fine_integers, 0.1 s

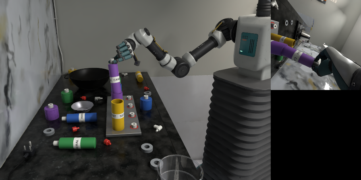R 720 -175 264, 95 18 -27, -12 97 22, 2, tips 16 36 123, 16 62 125, 7 45 63, -10 43 56, -22 42 51. Base. Camera 1090 671 503, -46 -81 -37, -87 49 0
71970,-17532,26362,472,18511,2930,204,1565,3642,12350,1600,6219,12480,656,4473,6322,-985,4317,5590,-2203,4180,5050,0,0,0

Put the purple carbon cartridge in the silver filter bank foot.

71824,-16136,25979,-173,18445,2093,49,1933,6961,10638,2234,2727,10582,653,4476,6315,-1004,4256,5573,-2168,4182,5042,7,7,1
